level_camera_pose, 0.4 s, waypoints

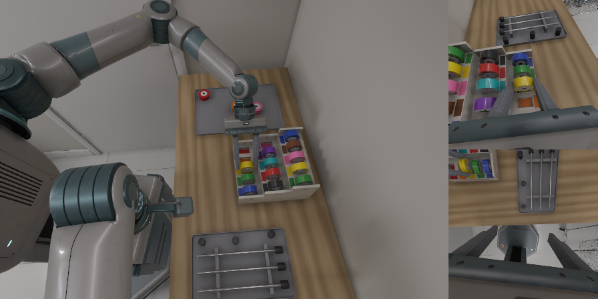R -151 495 71, 0 100 0, -11 0 -99, 128. L 53 681 310, 5 77 -64, -100 0 -7, 49. Base. Camera 1556, -3 88 48, 100 3 0
R462624268500600500489500401128 L513670328505577436400500493049 B500500500

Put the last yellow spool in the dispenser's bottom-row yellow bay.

L514673327504577436400500493045
